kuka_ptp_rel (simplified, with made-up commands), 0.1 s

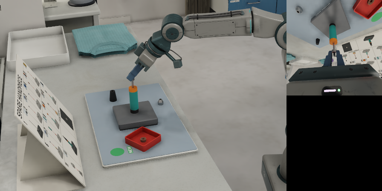R joints -2 7 -7 87 -6 47 12, 634 -66 176, 62 -15 -77, 24 97 0, 14. Torso joints 232. Base. Camera 529 1363 852, 4 -88 -47, -100 -2 -5

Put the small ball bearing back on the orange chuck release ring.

PTP_REL {A1 -0.04, A2 0.08, A3 -0.01, A4 1.27, A5 -0.18, A6 -1.32, A7 0.27}
GRIP(0.3)
